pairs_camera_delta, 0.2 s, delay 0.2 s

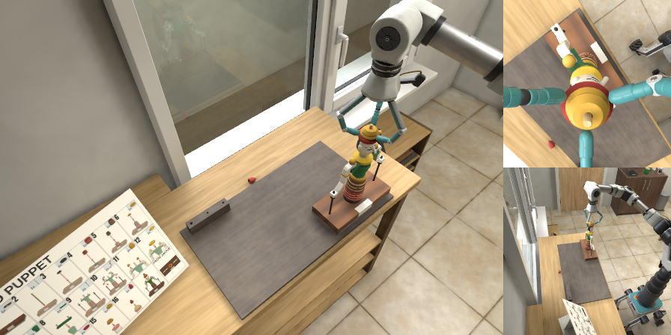R 301 -75 876, 8 66 75, -46 69 -55, 49, tips 0 -30 170, 26 16 169, -28 15 171. Base. Camera 950, -7 -64 -76

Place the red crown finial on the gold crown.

position x=-2 y=-12 z=-15 grip=+1 thumb thumb_x=+0 thumb_y=+0 thumb_z=+0 index index_x=+0 index_y=+0 index_z=+1 middle middle_x=+0 middle_y=+0 middle_z=+0 | base forward=+0 left=+0 turn_left=+0.0
